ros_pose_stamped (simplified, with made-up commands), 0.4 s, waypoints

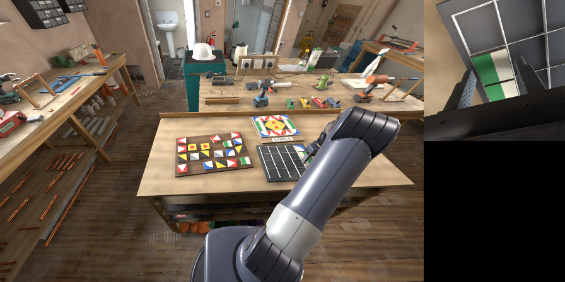R 474 -372 38, 1 0 -100, -3 100 0, 58. Base. Camera 22 151 674, 69 0 -72, -1 -100 0
pose: {position: {x: 0.4745, y: -0.3719, z: 0.0379}, orientation: {x: -0.016, y: 1.000, z: 0.000, w: 0.006}}
gripper: {position: 0.0580}
base: {forward: 0.0000, left: 0.0000, turn_left: 0.000}

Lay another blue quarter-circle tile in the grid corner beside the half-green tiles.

pose: {position: {x: 0.4740, y: -0.3288, z: 0.0636}, orientation: {x: 0.040, y: 0.999, z: 0.000, w: 0.006}}
base: {forward: -0.0002, left: -0.0002, turn_left: 0.000}
